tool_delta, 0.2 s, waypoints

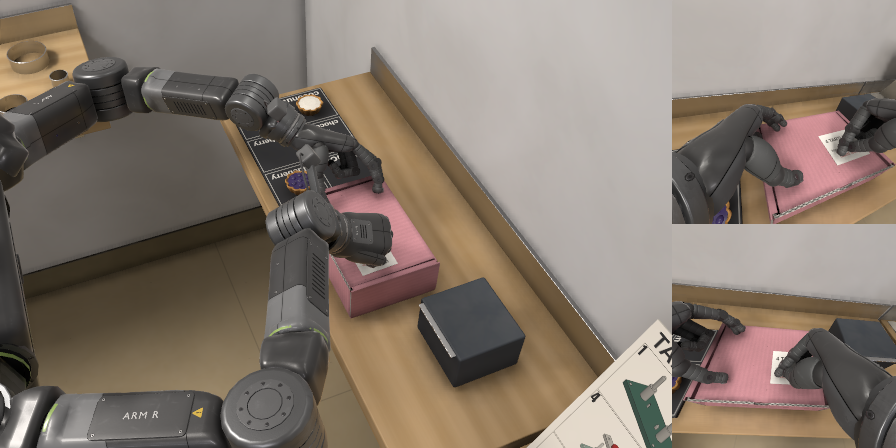R 40 903 796, -10 87 48, 99 5 12, 0, tips 9 53 120, 19 41 122, 6 46 66, -10 42 57, -22 42 52. L 30 900 895, 32 73 -60, -92 10 -37, 76, tips 16 -2 124, 24 -93 125, 7 -93 125, -10 -40 66, -22 -40 60. Base. Camera 985, 0 74 68, 100 -1 0

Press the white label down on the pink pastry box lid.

R479505497501499501500t504493505i501505501m500498502r500499505l501499503 L495500503500499500502t493502499m500500500r500501499l500500500 B500500500
